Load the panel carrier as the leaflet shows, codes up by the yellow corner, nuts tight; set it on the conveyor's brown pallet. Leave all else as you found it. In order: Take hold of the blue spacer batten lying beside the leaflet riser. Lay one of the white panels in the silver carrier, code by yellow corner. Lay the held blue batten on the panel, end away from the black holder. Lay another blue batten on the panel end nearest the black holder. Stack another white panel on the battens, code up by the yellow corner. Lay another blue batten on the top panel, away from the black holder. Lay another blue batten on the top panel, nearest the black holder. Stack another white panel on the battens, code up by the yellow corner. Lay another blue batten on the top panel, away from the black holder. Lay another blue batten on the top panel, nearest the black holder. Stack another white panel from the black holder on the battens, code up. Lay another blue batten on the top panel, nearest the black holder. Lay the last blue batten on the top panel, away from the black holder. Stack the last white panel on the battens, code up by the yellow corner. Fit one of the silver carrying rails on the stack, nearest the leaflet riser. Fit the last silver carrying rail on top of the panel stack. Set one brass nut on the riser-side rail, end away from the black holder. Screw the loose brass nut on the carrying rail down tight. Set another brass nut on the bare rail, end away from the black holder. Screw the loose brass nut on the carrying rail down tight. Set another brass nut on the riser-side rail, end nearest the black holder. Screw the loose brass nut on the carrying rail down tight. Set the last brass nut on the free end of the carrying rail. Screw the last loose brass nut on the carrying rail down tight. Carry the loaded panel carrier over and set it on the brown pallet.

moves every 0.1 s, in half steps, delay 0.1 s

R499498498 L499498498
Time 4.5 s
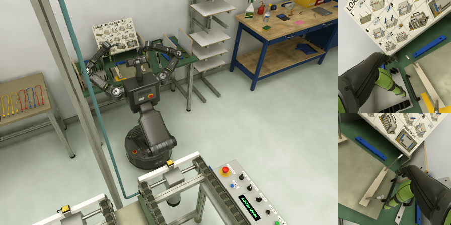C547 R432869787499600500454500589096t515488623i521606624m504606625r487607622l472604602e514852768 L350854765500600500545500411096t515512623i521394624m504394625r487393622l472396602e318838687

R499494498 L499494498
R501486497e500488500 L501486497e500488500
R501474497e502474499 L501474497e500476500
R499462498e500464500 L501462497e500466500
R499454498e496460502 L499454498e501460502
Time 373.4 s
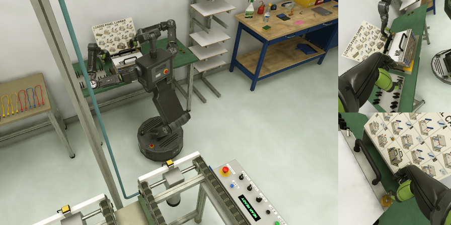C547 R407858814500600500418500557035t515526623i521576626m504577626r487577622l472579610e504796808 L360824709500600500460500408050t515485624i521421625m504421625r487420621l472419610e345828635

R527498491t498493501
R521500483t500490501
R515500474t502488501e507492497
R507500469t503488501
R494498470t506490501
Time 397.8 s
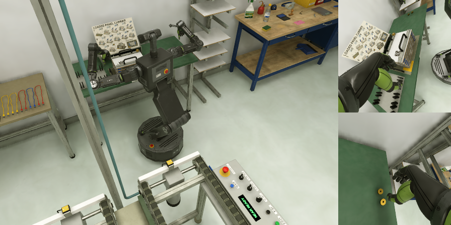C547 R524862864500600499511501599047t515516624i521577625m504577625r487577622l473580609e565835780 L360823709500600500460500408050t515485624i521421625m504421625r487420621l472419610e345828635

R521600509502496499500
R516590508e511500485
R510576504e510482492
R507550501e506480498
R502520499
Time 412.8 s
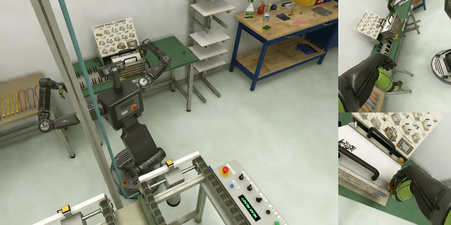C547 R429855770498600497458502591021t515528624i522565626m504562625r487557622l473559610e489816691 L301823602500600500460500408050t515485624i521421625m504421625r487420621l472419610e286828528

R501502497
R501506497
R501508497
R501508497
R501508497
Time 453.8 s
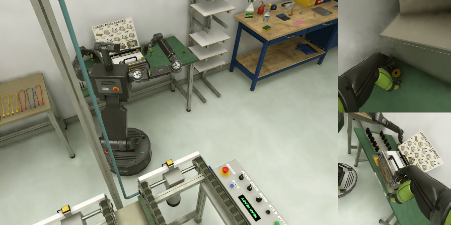C547 R448822726500600500412500548046t515516624i521578625m504578625r487578622l472580609e510810665 L295898820521598498490501401045t515483624i521423625m504424625r488422621l472420610e282851722

hold
L501498497t500495500i500505500m500504500r500505500l500503500
L501494497
Li500505500m500505500r500505500l500503500
Lt500496500i500505500m500504500r500505500l500503500
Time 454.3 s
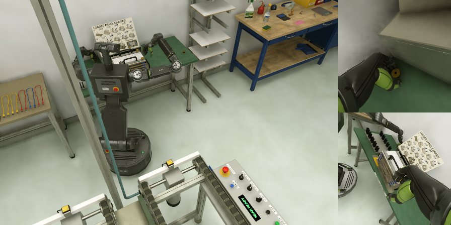C547 R448822726500600500412500548046t515516624i521578625m504578625r487578622l472580609e510810665 L295898820521598498490500401036t515479624i521428625m504428625r488427621l472423610e282851722

Li500505500m500504500r500505500l500503500
Lt500497500i500505500m500504500r500505500l500503500
Lt500497500i500505500m500504500r500505500l500504500
Lt500496500i500505500m500504500r500505500l500504500
Li500505500m500504500r500505500l500504500
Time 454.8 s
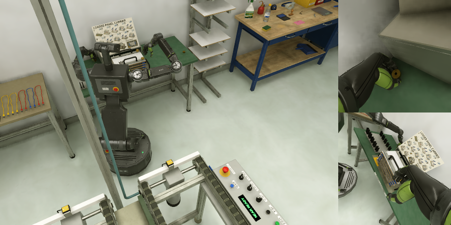C547 R448822726500600500412500548046t515516624i521578625m504578625r487578622l472580609e510810665 L295898820521598498490500401026t515475624i521434626m504434625r488435621l472428610e282851722

Lt500501500i500501500m500504500r500505500l500505500
Li500500499m500504500r500505500l500506500
Lm500505500r500505500l500506500
Lt500495499i500504499m500499500r500502500l500507500
Lt500491498i500506499m500499499r500501500
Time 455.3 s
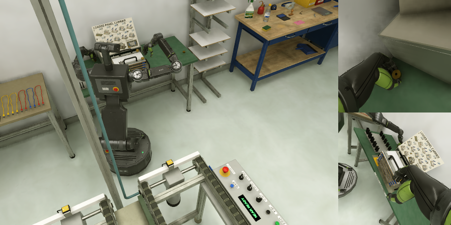C547 R448822726500600500412500548046t515516624i521578625m504578625r487578622l472580609e510810665 L295898820521598498490500401025t515476624i521435625m504438626r488442621l472437610e282851722

Lt500493499i500504500
hold
L498494496i500504499
L497476482
L495454467e455492471
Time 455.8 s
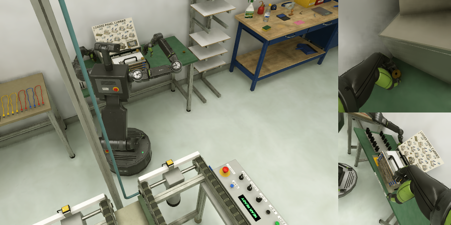C547 R448822726500600500412500548046t515516624i521578625m504578625r487578622l472580609e510810664 L295896819521598498490500401023t515474624i522436626m504436625r488442622l472440610e280851720

L499442455
L509440444t502494499i499506499m500501500
L523434436t502492499
L535428432500498500500t502491498i499507498m500502500
L540424429t502490498i500508498
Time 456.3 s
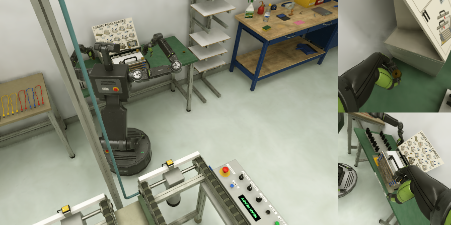C547 R448822726500600500412500548046t515516624i521578625m504578625r487578622l472580609e510810664 L299879804520598499491501400022t515474624i521436626m504437625r488442621l472440610e266848709

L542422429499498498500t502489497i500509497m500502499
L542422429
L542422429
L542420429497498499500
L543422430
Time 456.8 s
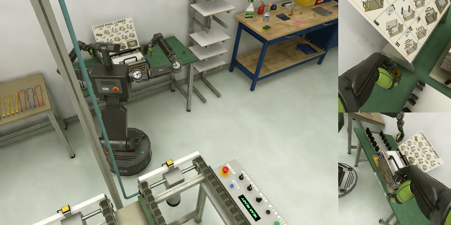C547 R448822726500600500412500548046t515516624i521578625m504578625r487578622l472580609e510810665 L310859785521598499492501400022t515473624i522436626m504437624r488442621l472440610e259842702

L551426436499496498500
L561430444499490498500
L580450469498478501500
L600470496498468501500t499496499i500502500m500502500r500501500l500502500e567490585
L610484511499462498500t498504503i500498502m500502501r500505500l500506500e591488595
